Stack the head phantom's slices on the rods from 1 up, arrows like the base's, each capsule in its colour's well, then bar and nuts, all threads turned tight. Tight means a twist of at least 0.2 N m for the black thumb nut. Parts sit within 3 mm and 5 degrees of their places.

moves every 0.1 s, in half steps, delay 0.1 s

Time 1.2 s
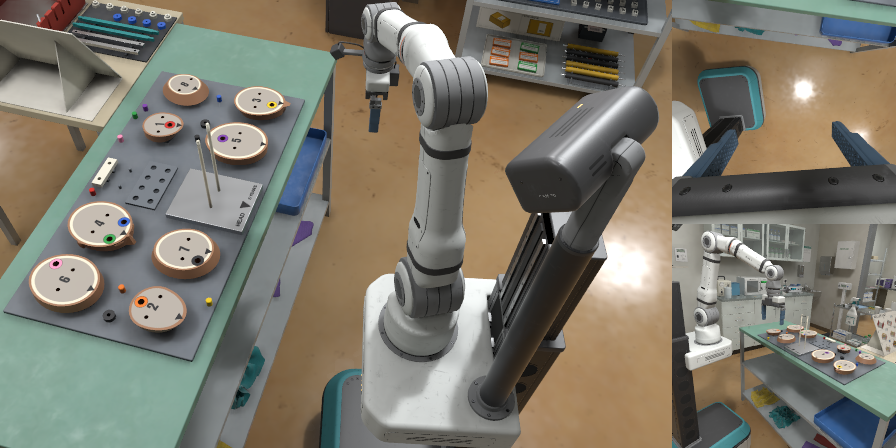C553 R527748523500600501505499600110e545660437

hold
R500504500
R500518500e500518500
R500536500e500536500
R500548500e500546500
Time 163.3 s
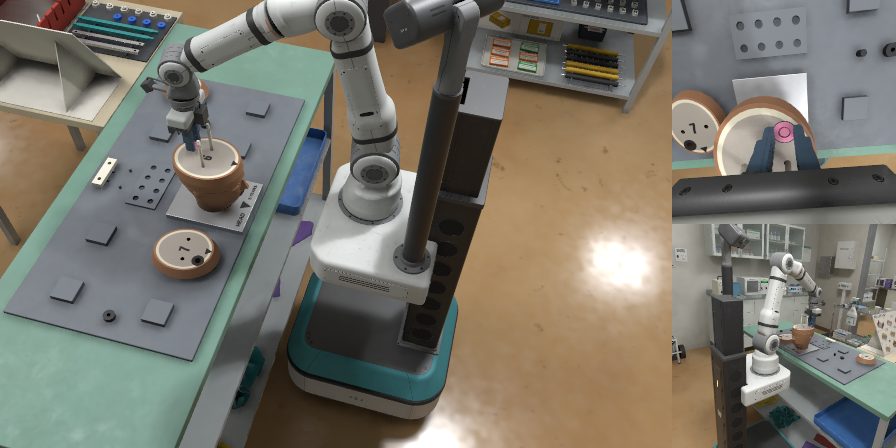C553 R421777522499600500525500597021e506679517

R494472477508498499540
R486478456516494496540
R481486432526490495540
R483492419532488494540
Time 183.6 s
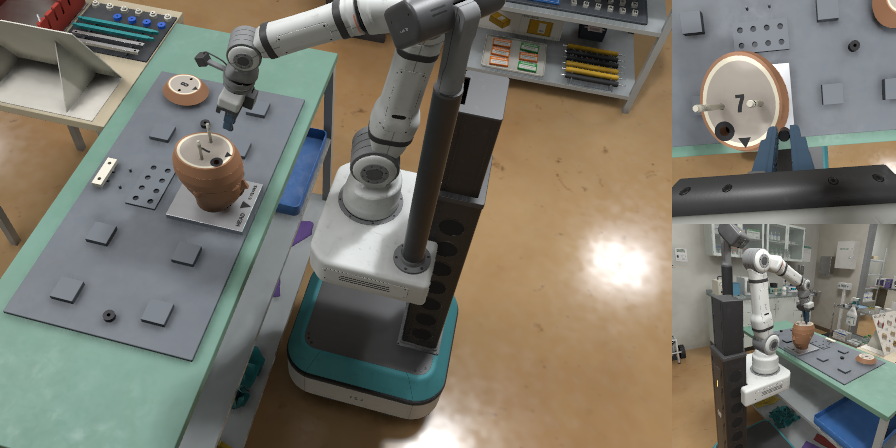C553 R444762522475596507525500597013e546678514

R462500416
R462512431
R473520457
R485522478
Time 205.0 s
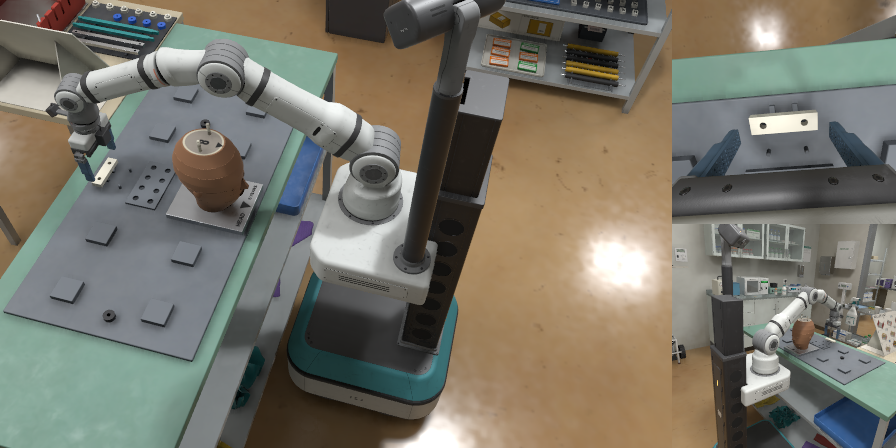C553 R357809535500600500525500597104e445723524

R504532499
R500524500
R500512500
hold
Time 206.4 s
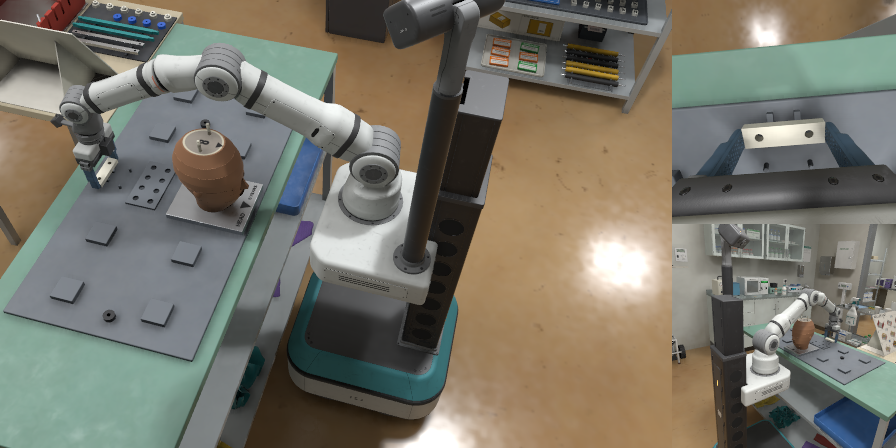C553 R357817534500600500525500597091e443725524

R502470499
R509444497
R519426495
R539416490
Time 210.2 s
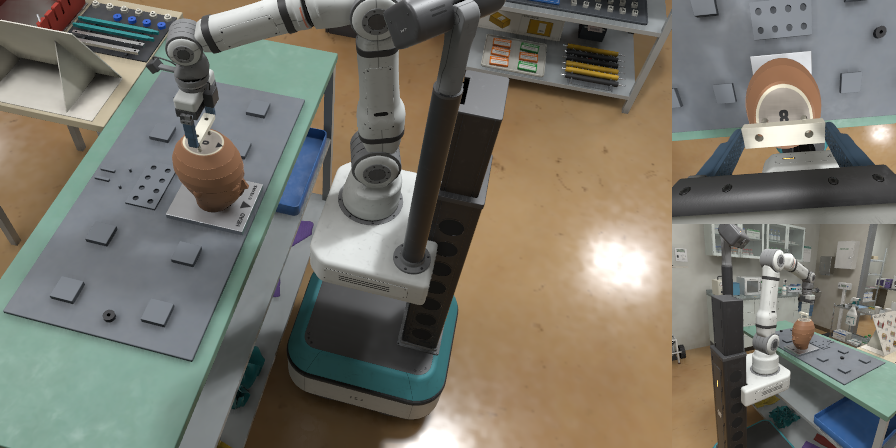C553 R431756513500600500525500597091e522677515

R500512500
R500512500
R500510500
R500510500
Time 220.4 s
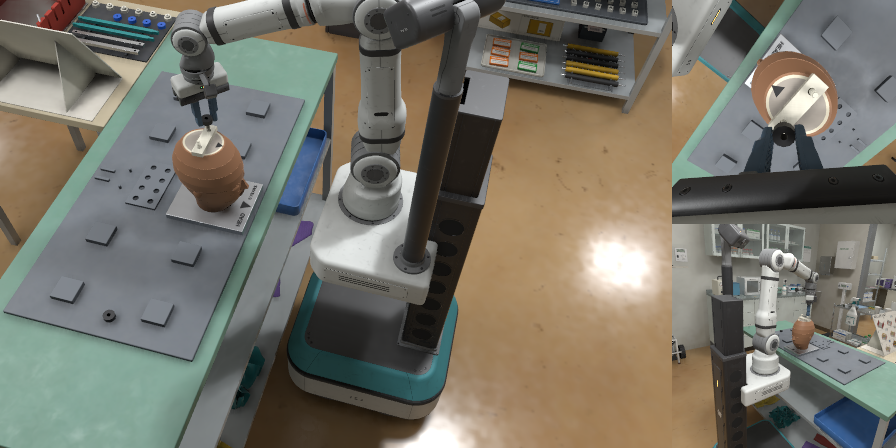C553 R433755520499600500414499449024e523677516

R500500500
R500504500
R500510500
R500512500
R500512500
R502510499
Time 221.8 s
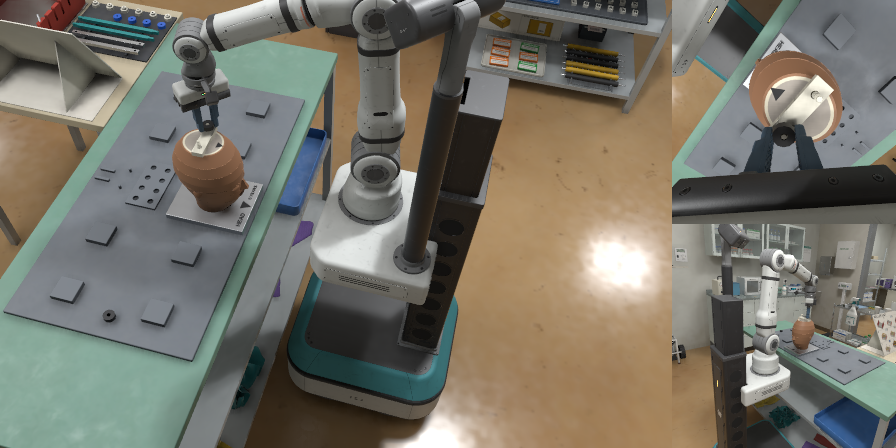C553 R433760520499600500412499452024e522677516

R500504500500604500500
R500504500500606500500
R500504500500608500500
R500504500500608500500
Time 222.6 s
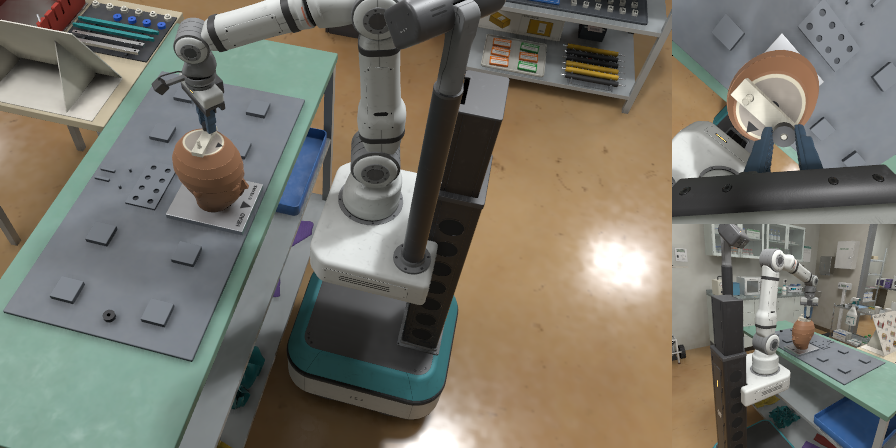C553 R433760520499600500449499586024e523677516

R500504500498606501500
R500504500498606501500
R500504500497608499500
R500504500497608499500
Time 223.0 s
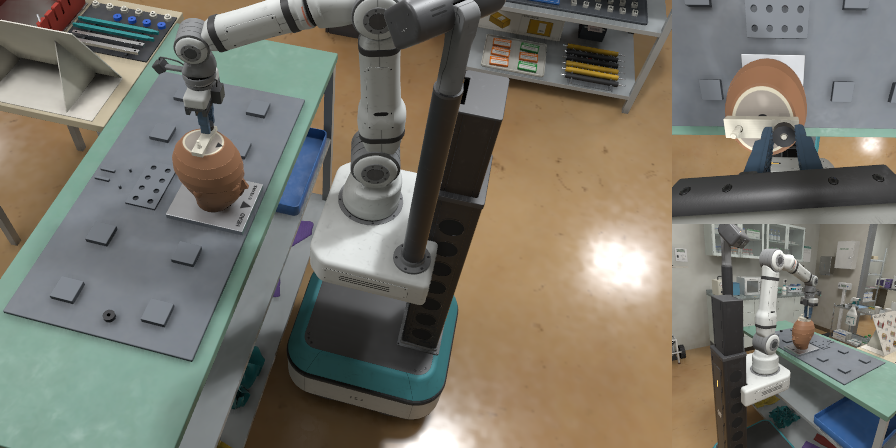C553 R433760520499600500524500597024e523677516

R500504500498606501500
R500504500498606501500
R500504500498608501500
R500504500498608501500
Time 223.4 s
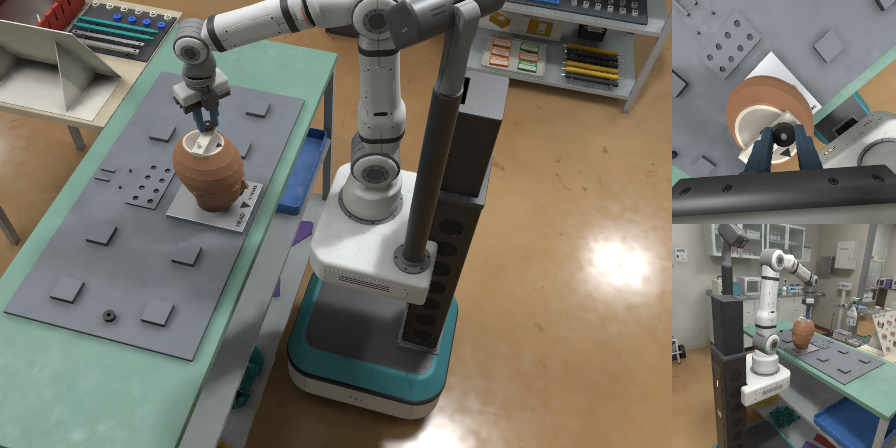C553 R433760520499600500586501552024e522677516

R500504500498606501500
R500504500498606501500
R500504500498608501500
R500504500498608501500
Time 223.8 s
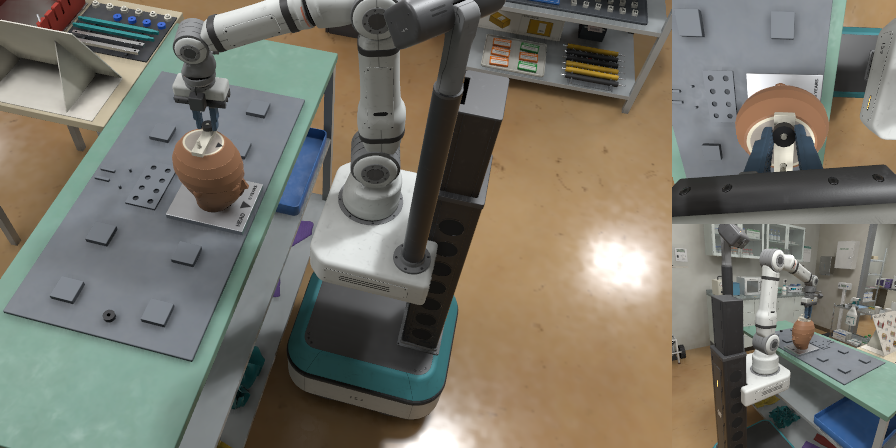C553 R433760520499600500597501476024e522677516

R500504500498606501500
R500504500498606501500
R500504500500608500500
R500504500500600500500
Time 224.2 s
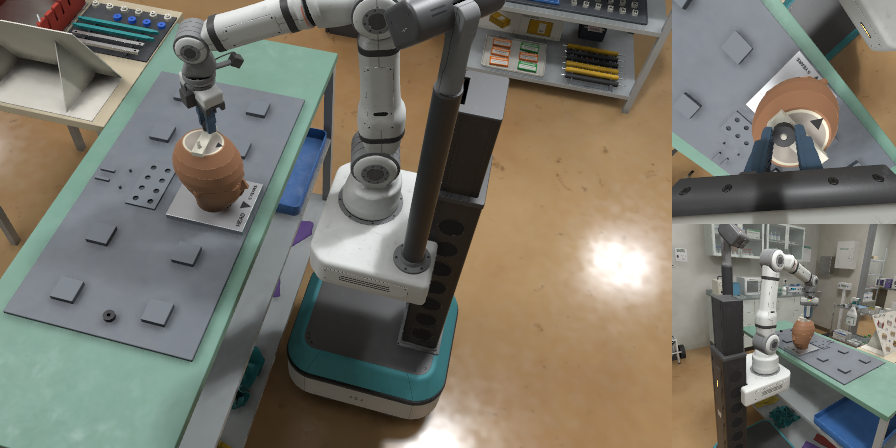C553 R433760520499600500552501415024e522677516

R500504500500564500500
hold
hold
hold
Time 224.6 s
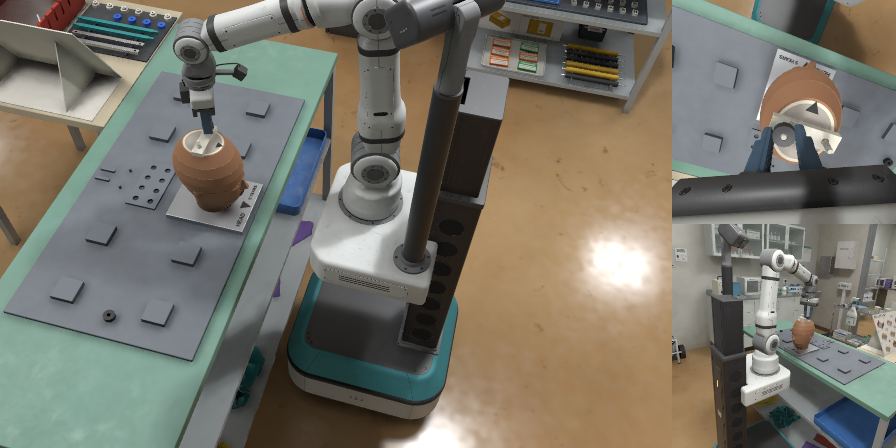C553 R433760520499600500517500401024e522677516

R500500500
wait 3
R500500500500500500510
R500500500500500500509
hold
hold
R500500500500484500500
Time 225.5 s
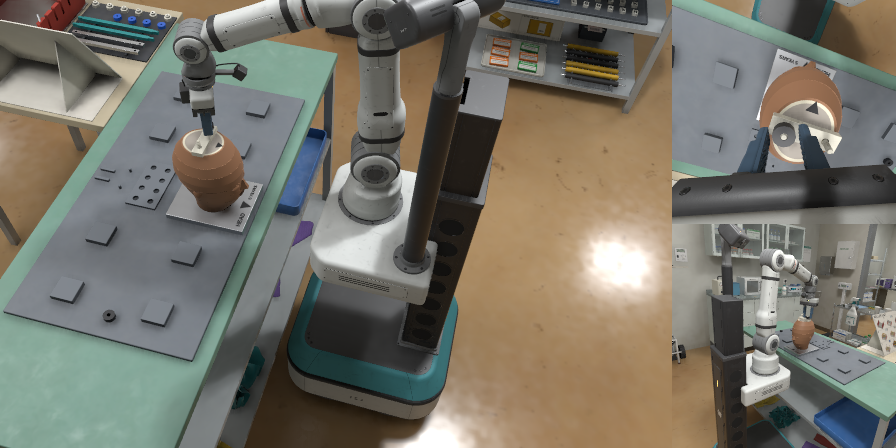C553 R433760520499600500517500401034e522677516

R500502500500440500500
R500502500500404500500
R500502500500390500500
R500500500500388500500
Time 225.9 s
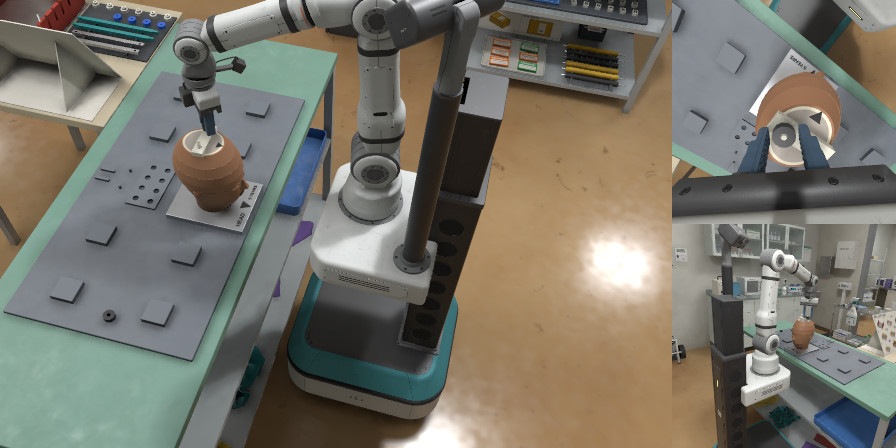C553 R433760520499600500553501415033e522677516

R500500500500388500500
R500500500500386500500
R500500500500386500500
R500500500500388500500
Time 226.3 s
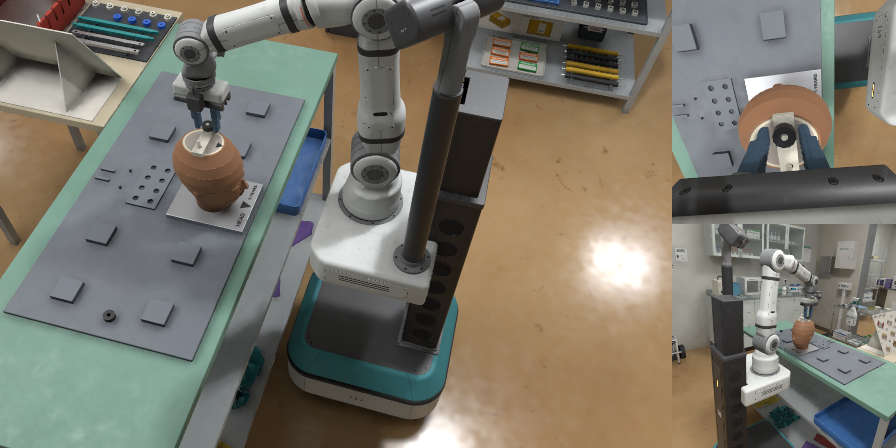C553 R433760520499600500598501483033e522677516

R500500500500388500500
R500500500500386500500
R500500500503386501500
R500500500503388501500
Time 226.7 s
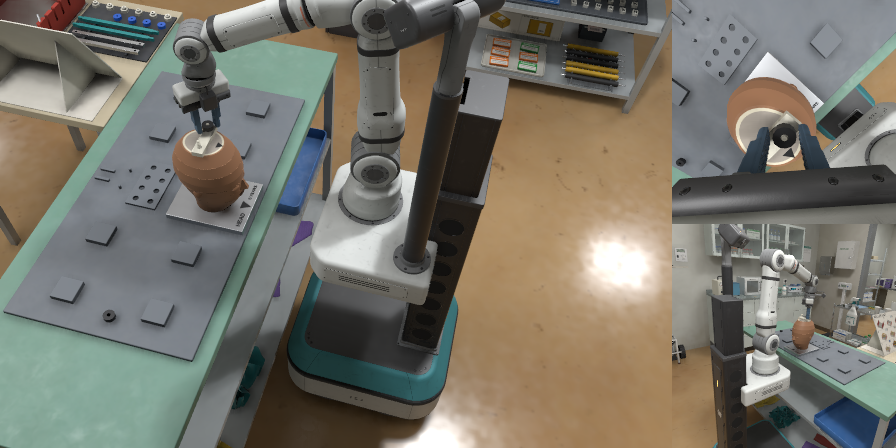C553 R433761520499600499579501561033e522677516

R500500500500388500500
R500500500500388500500
R500500500500386500500
R500498500502386499500
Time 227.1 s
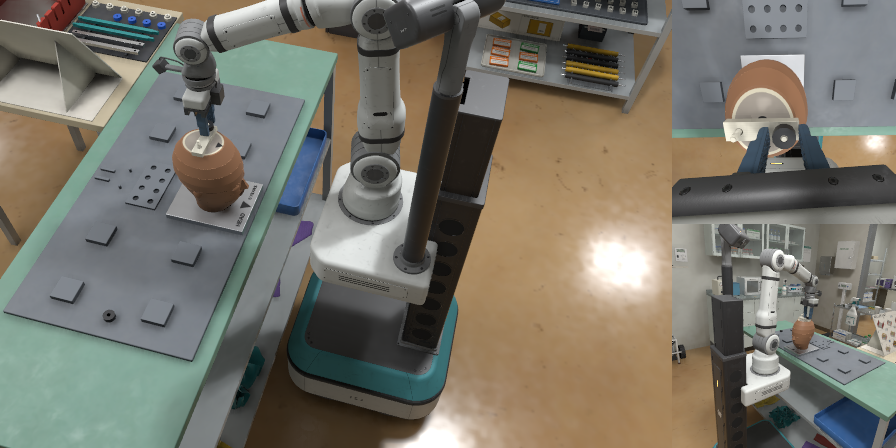C553 R432761520499600500508501600033e522677516

R501500502502388499500
R500500500500388500500
R500500500500388500500
R500500500500386500500
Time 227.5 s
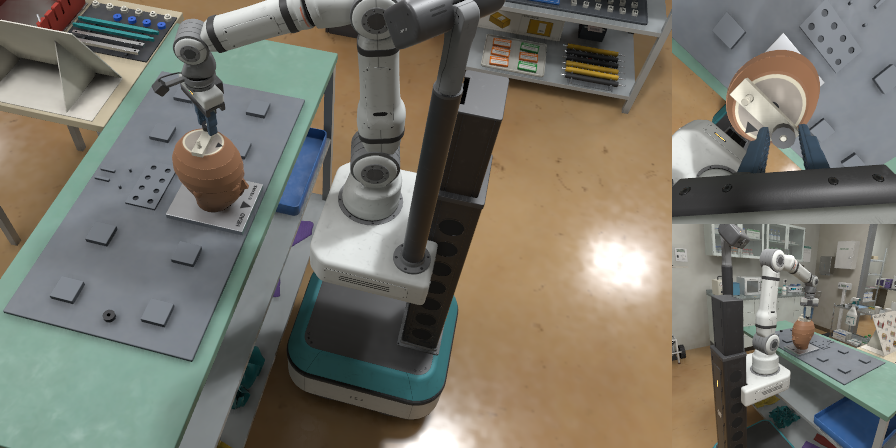C553 R433761520499600500431500573033e522677516

R500500500501386502500
R500498500501388502500
R500498500502388499500
R500500500502386499500
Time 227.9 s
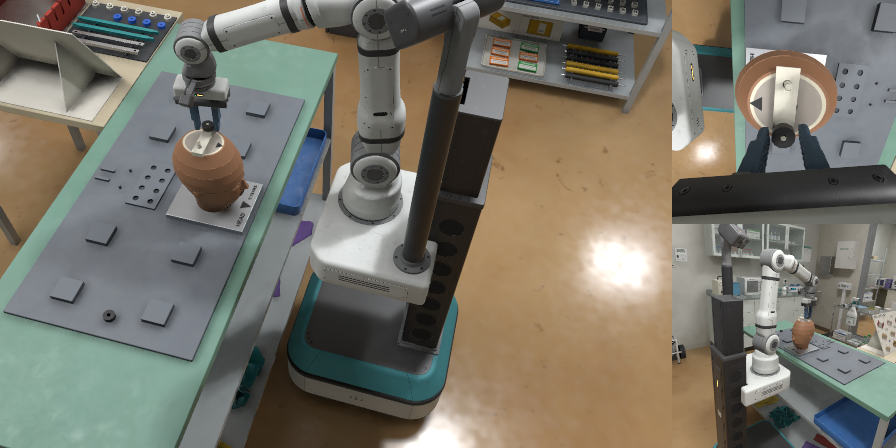C553 R433760520498600499400498498033e522677516

R500502500500386500500
R500500500500388500500
R500500500500388500500
R500500500500404500500
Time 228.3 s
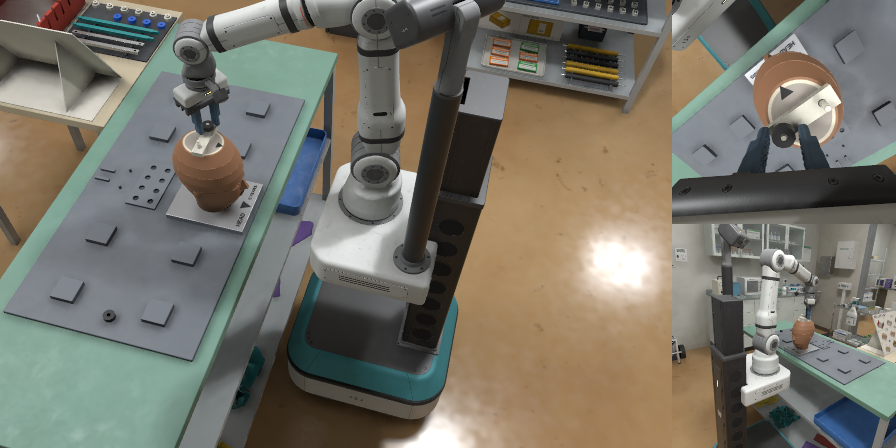C553 R432761520499600500435499424033e522677516

R500500500501448502500
R500498500501484502500
R500498500500498500500
R500500500500500500476
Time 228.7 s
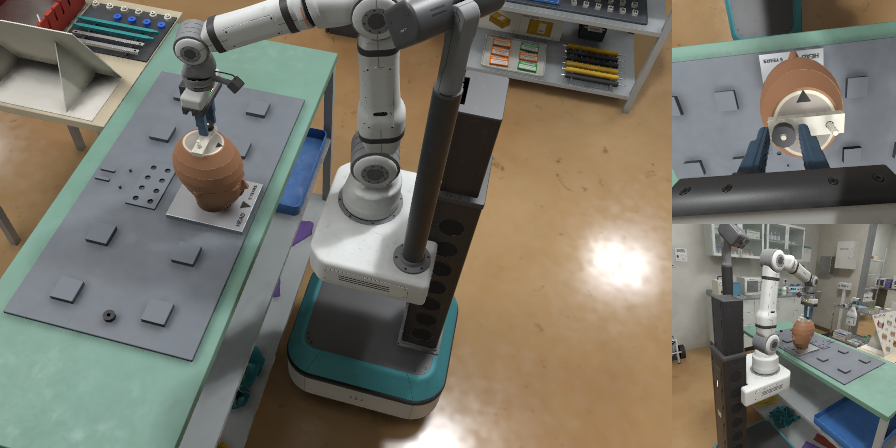C553 R432761520499600500474500404033e522677516

hold
hold
hold
hold
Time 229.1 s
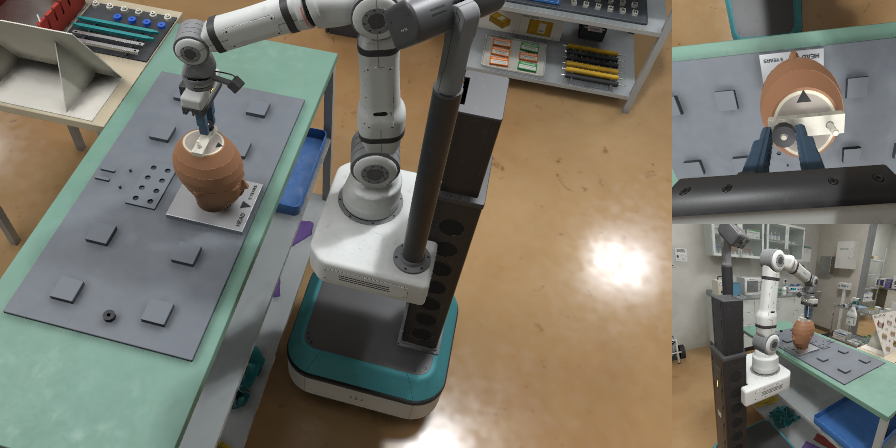C553 R432761520499600500474500403026e522677516

hold
R500500500500518500500
R500500500500560500500
R500500500500596500500
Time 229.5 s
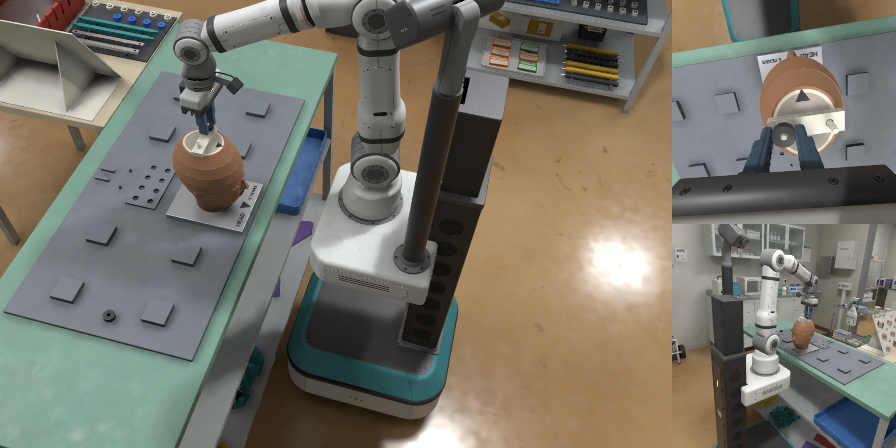C553 R432761520499600500464500407026e522677516

R500500500498610501500
R500500500498614501500
R500500500498614501500
R499500498498612501500
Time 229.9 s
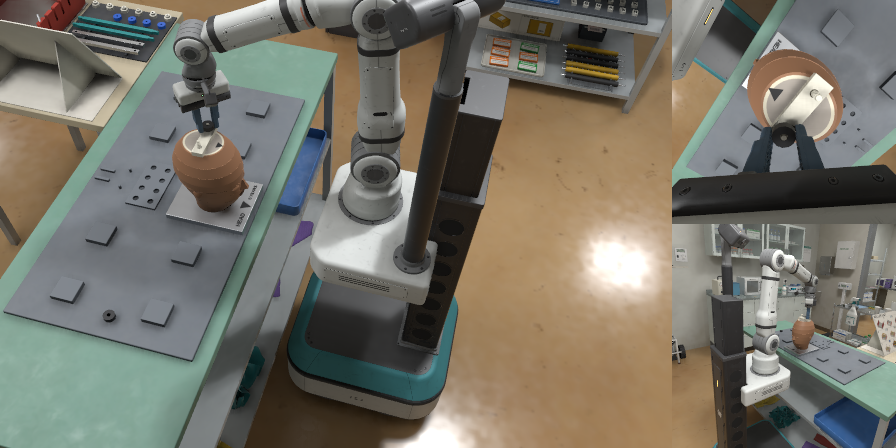C553 R433761520499600500407499462026e522677516

R499500498498612501500
R499500498498614501500
R499500498498614501500
R497500499498612501500
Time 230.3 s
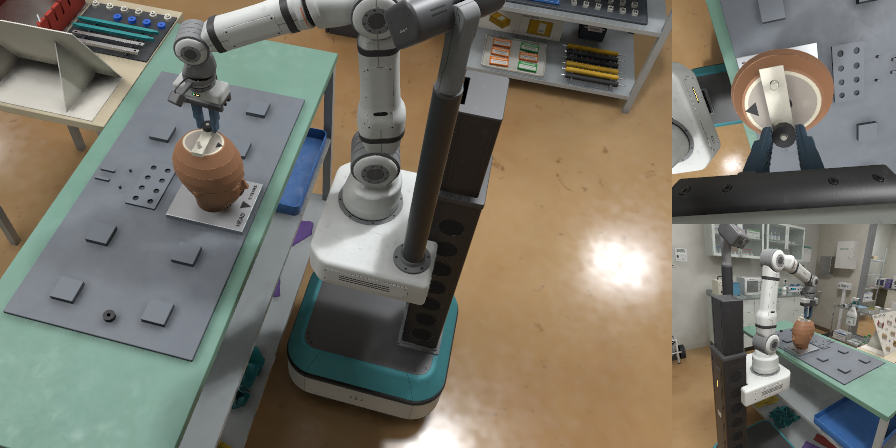C553 R433761520499600500410499543026e522677516

R497500499498612501500
R497500499498614501500
R497500499498614501500
R497500499498614501500
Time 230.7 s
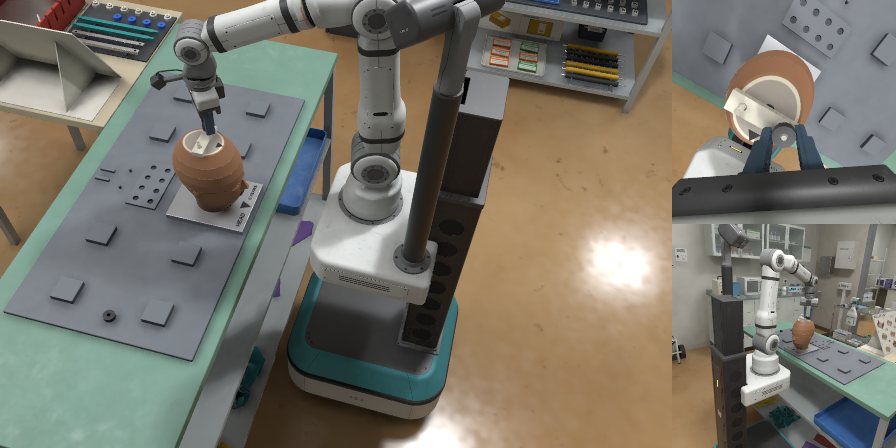C553 R433761520499600500472500596026e522677516

R498500501498612501500
R496500501498612501500
R496500501498614501500
R496500501500614500500
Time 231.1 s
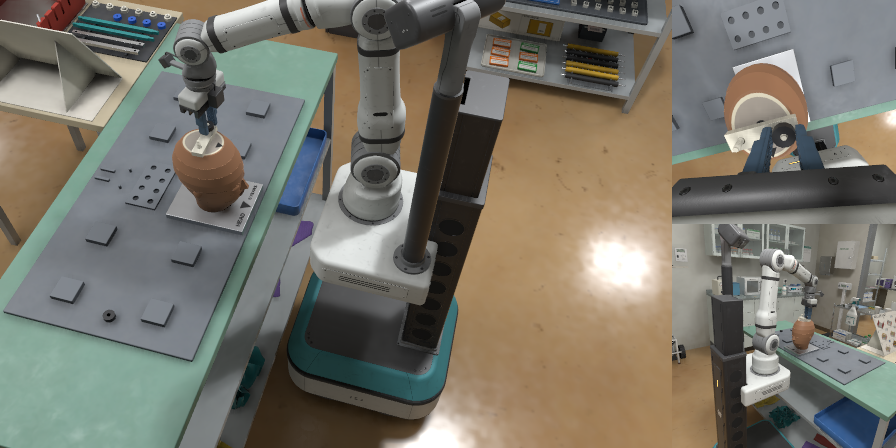C553 R433761520499600500552501586026e522677516

R496500501501612502500
R497500503501612502500
R499500503500614500500
R499500503498614501500
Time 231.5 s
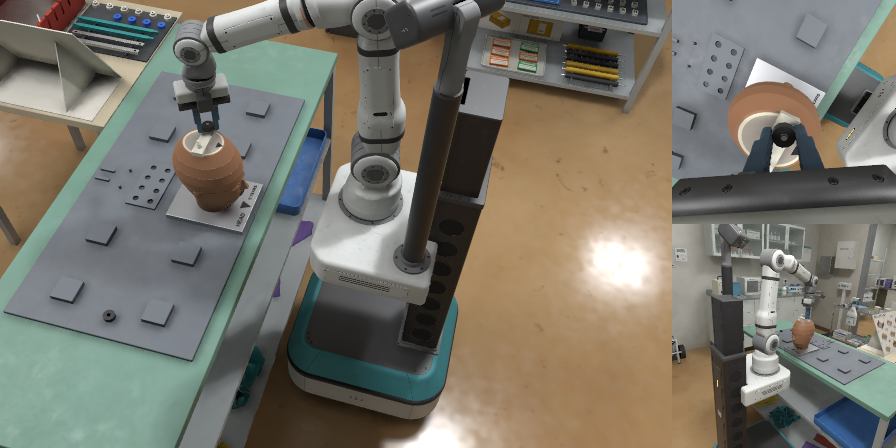C553 R433761519499600500598501519026e522677516

R499500503501612502500
R499500503500612500500
R499500503500614500500
R501500502500614500500
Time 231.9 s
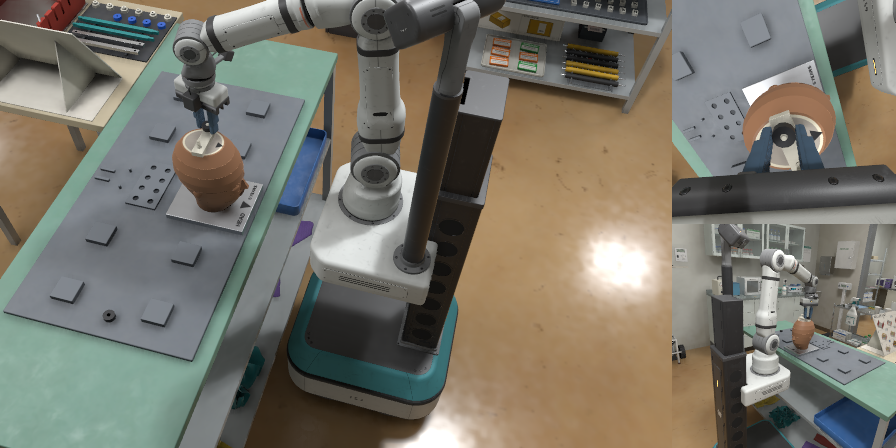C553 R433761519499600499580500440026e522677516

R501500502500612500500
R501500502500596500500
R501500502500554500500
hold
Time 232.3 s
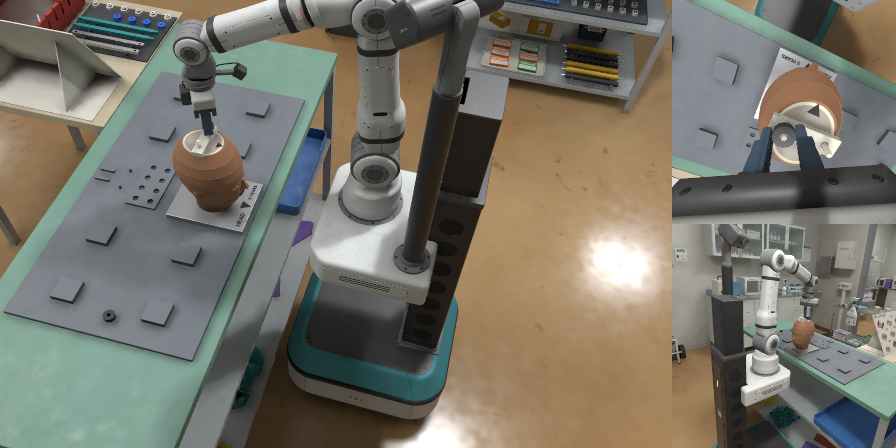C553 R432761520499600500519500402026e522677516

hold
R501500502500500500510
R501500502500500500507
hold
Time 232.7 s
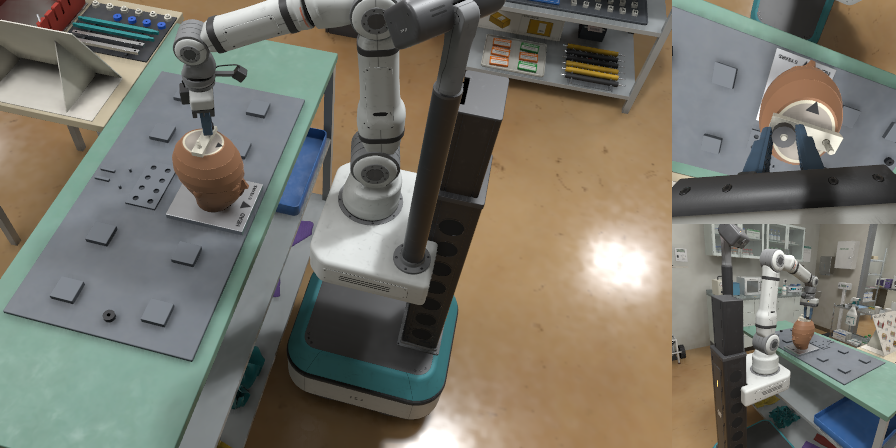C553 R432761520499600500516500401027e522677516

hold
R499500498500496500500
R499500498500462500500
R500498500500418500500
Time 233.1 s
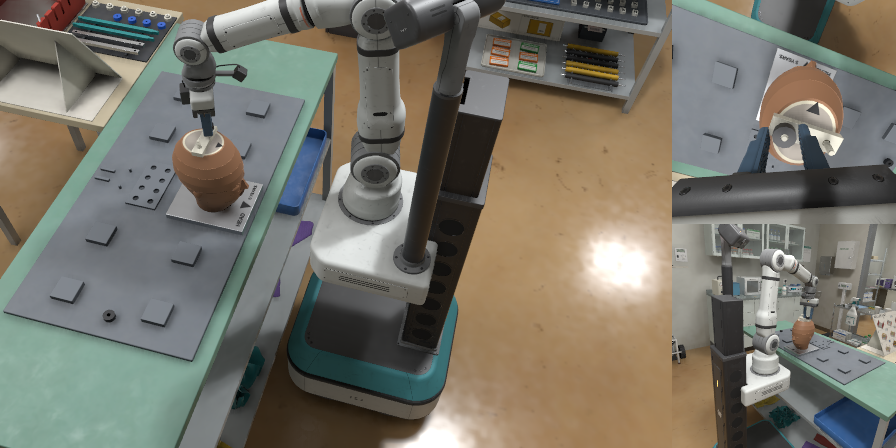C553 R432761520499600500520500402033e522677516

R500498500500394500500
R500500500500388500500
R500500500500386500500
R500500500500386500500
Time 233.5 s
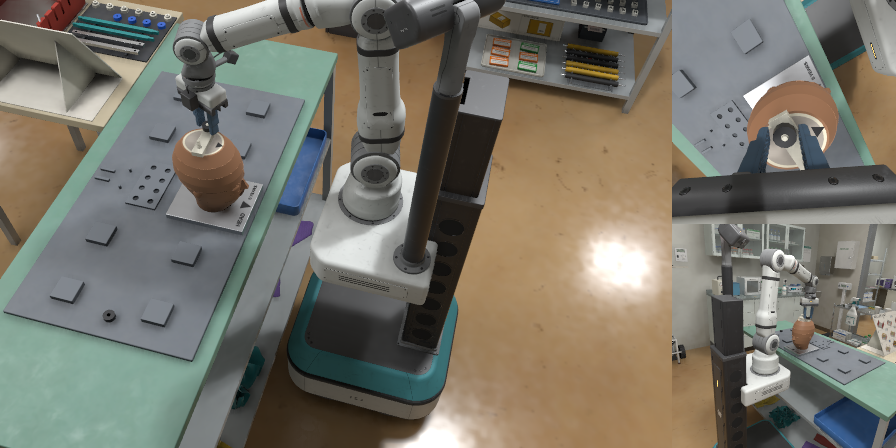C553 R432761520499600500583501444033e522677516

R500500500501388502500
R500500500501388502500
R502500499502386499500
R500500500502386499500
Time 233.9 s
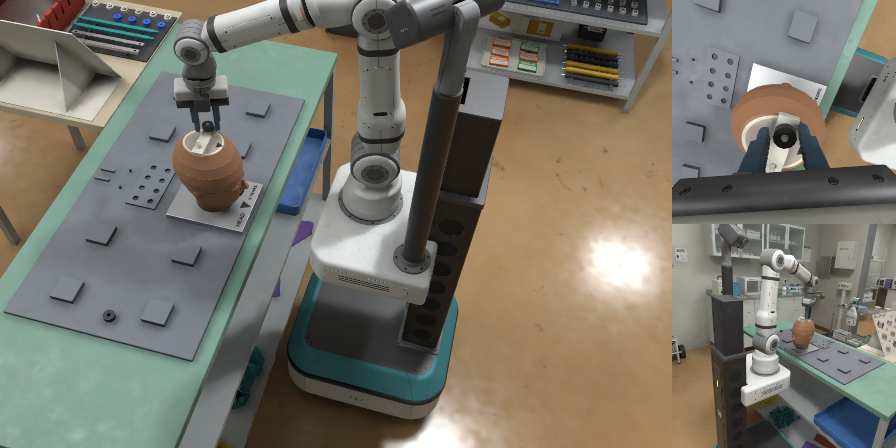C553 R432761520498600500597502524033e522677516

R500500500500388500500
R500498500500388500500
R500498500500388500500
R500500500502388499500
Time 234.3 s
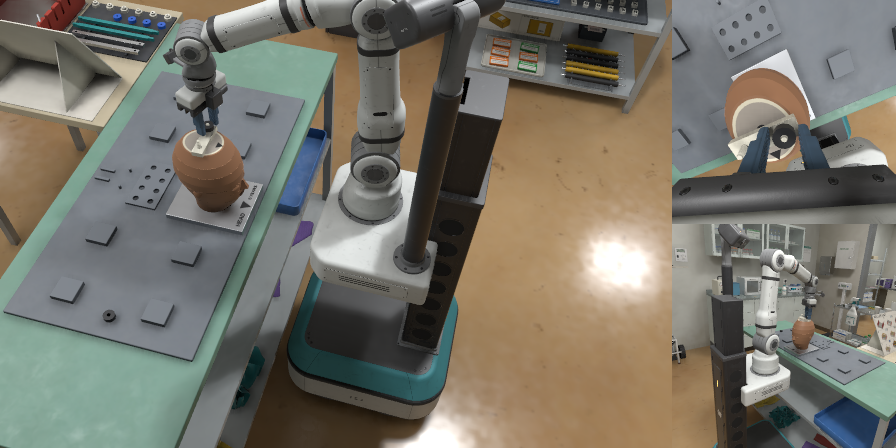C553 R432761520499600500547501588033e522677516

R501500502502386499500
R500500500500386500500
R500500500500388500500
R500500500500388500500
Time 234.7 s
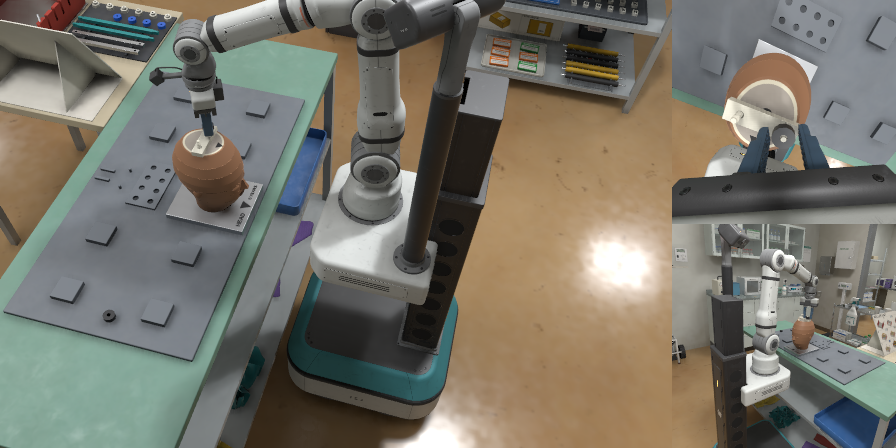C553 R432761520499600500466500594033e522677516

R500500500500386500500
R500500500501386502500
R500500500501388502500
R502500499502388499500
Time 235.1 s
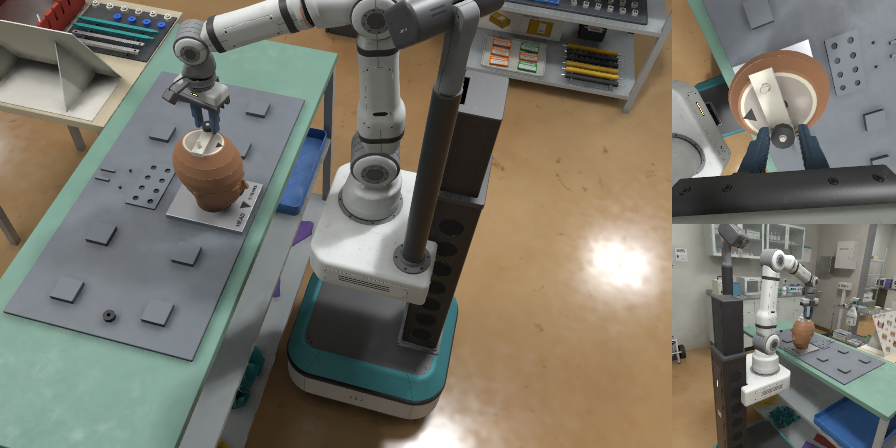C553 R432761520499600499408499538033e522677516

R500500500502388499500
R500500500500388500500
R500498500500386500500
R500498500500386500500
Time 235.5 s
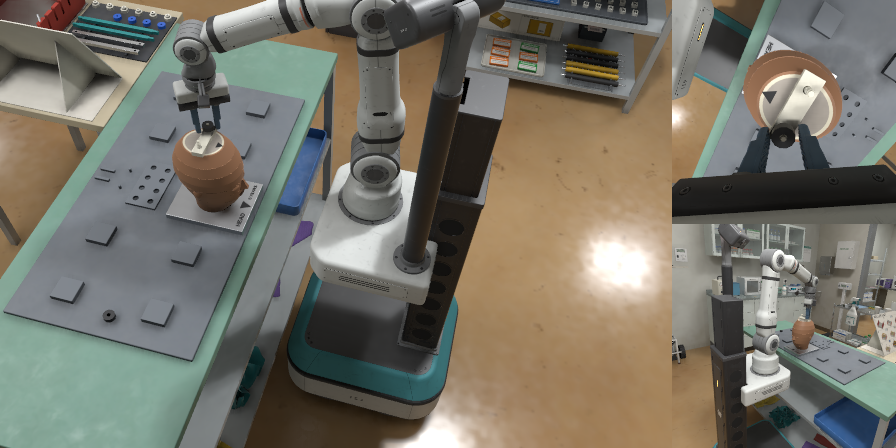C553 R433761520499600500409499458033e522677516

R500500500501388502500
R500500500501390502500
R500500500500424500500
R500500500500468500500
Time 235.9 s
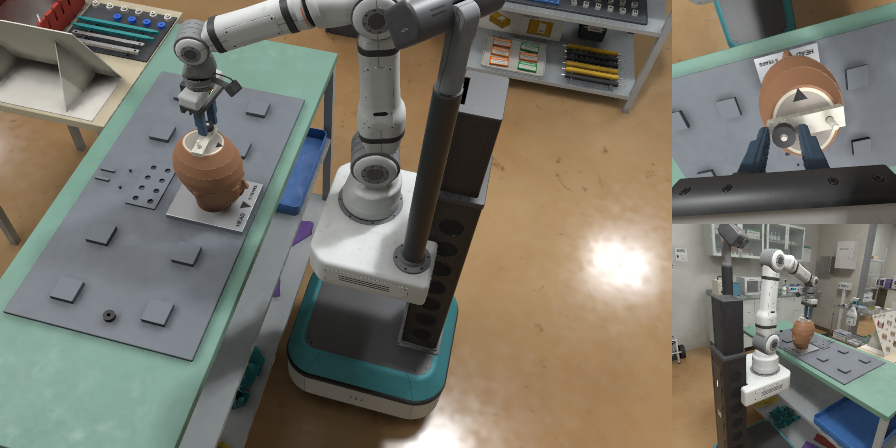C553 R433761520499600500468499405033e522677516

hold
R500498500500500500476
R500500500
hold
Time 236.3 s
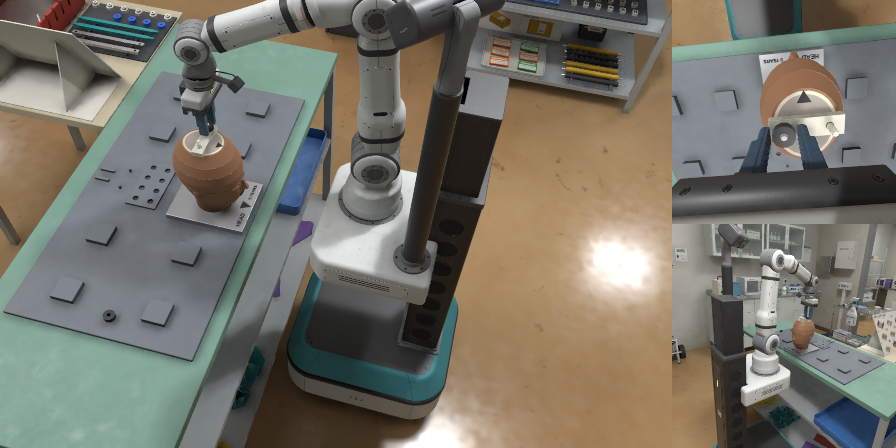C553 R432761520499600500474499403026e522677516

hold
R500500500500504500500
R500500500500538500500
R500500500500582500500
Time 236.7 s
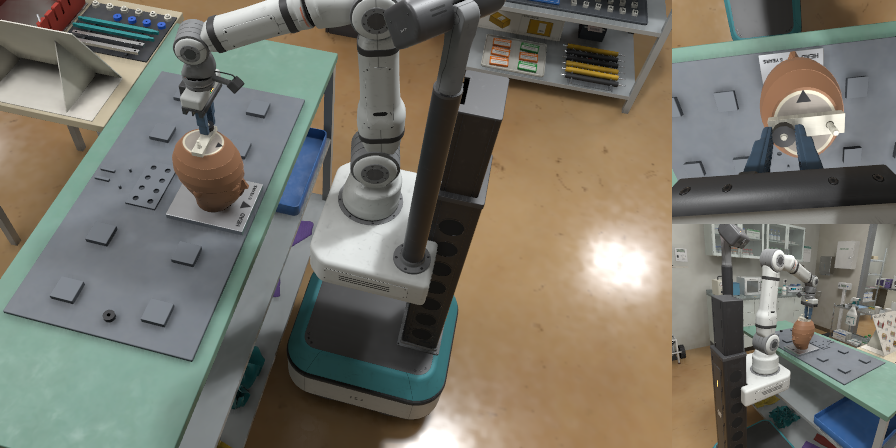C553 R432761520499600500470499405025e522677516

R500500500500606500500
R500500500500612500500
R500500500498614501500
R499500498498614501500
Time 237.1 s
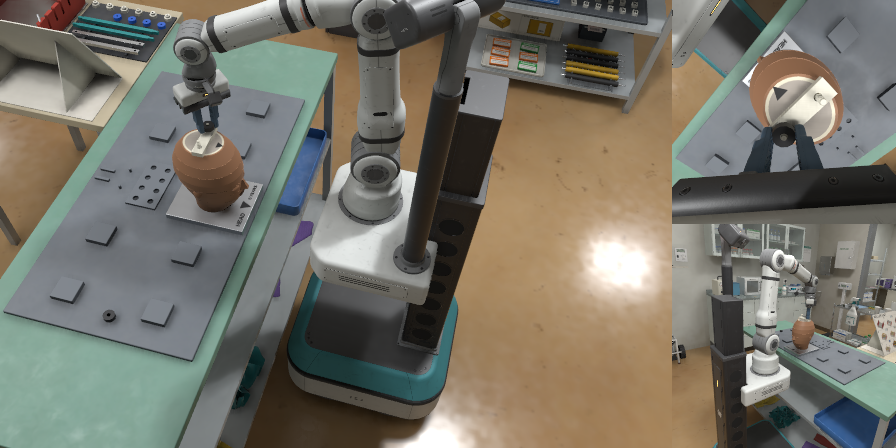C553 R433761520499600500412499453025e522677516

R499500498500612500500
R499500498500612500500
R499500498498614501500
R497500499498614501500
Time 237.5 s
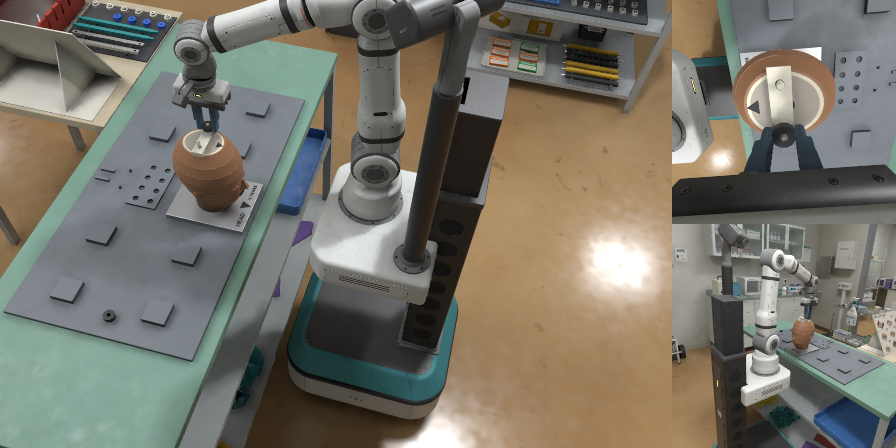C553 R433761520499600500406499533024e522677516

R497500499498612501500
R497500499498612501500
R497500499498614501500
R498500501498614501500
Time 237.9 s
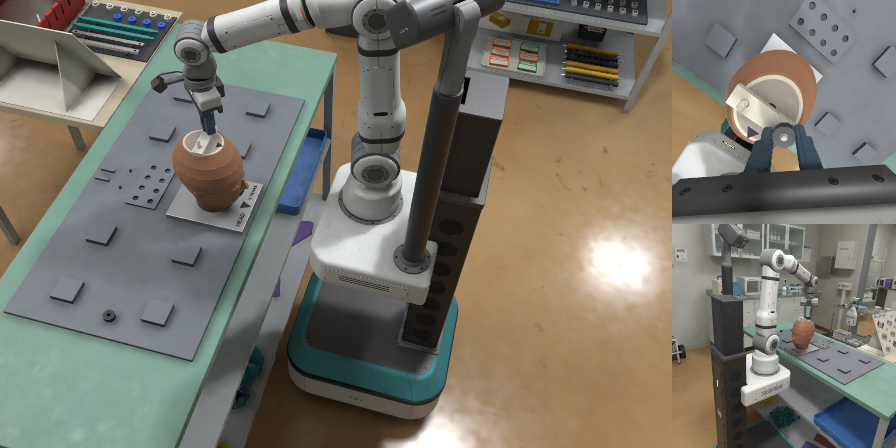C553 R433761520499600500462499592024e522677516

R498500501498612501500
R498500501498612501500
R498500501498614501500
R498500501498614501500
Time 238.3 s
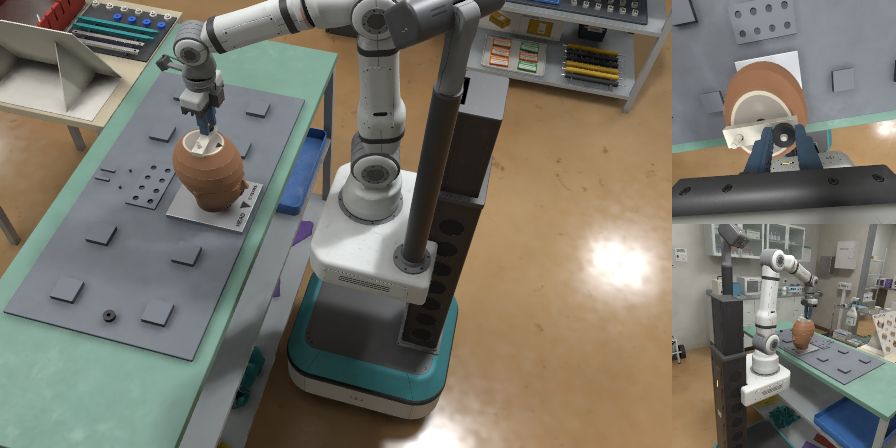C553 R433761520499600500543500591024e522677516

R498500501499612503500
R498500501499612503500
R498500501499614503500
R498500501498614501500
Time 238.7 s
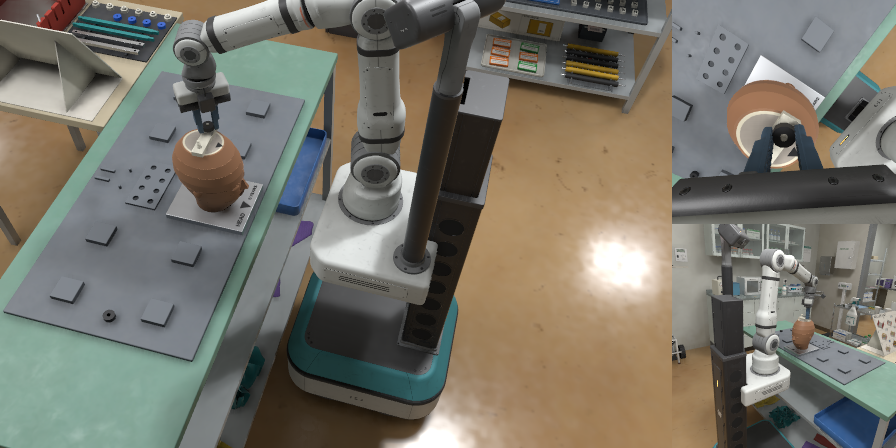C553 R433761520499600500596501529024e522677516

R499500503498612501500
R499500503500612500500
R499500503500614500500
R499502503500614500500
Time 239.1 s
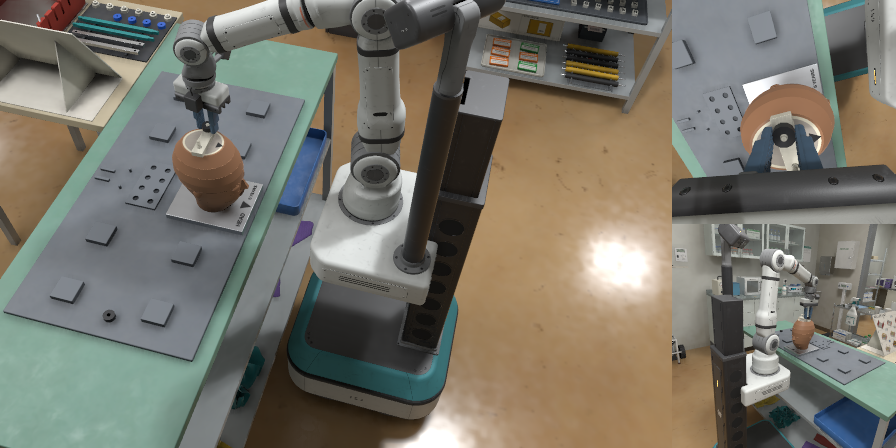C553 R433761520499600500586501449024e522677516

R501502502500612500500
R501502502500610500500
R501500502500576500500
R500500500500532500500
